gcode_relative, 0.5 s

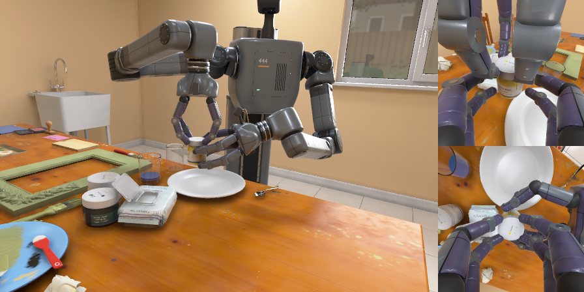R 480 -360 962, 0 0 -100, 25 97 0, 28, tips 22 -23 175, 22 24 175, -22 26 175, -22 -25 175. L 480 -349 915, -7 -94 -34, -100 7 0, 60, tips 22 39 176, 22 -40 176, -22 -40 176, -22 40 176. Camera 1257 -475 1147, -94 22 -26, 22 98 4

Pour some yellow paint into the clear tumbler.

T1 G91 G1 X0.0 Y0.0 Z0.0 A0.0 B0.0 C0.0 S13.1
T2 G91 G1 X0.0 Y-4.9 Z0.5 A0.0 B0.1 C-0.6 S43.7
T2 M100 (thumb) 0.0 -7.4 -0.4
T2 M100 (index) 0.0 6.8 -0.8
T2 M100 (middle) 0.0 6.8 -0.8
T2 M100 (ring) 0.0 -9.0 -0.8
